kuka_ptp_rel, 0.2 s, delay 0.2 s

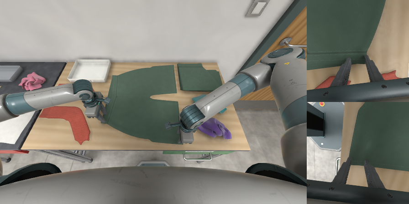R joints 79 30 -126 138 50 -72 29, 321 -142 837, 0 0 -100, 100 -2 0, 41. L joints 52 57 -81 123 61 -82 -24, 440 292 837, -1 0 -100, -100 -1 1, 42. Torso joints 802. Base. Head 0 58. Camera 124 1 1512, 53 0 -85, 0 -100 0

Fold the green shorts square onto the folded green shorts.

L: PTP_REL {A1 0.04, A2 -0.07, A3 0.01, A4 -0.13, A5 0.20, A6 -0.05, A7 -0.03}
L: GRIP(39.1)
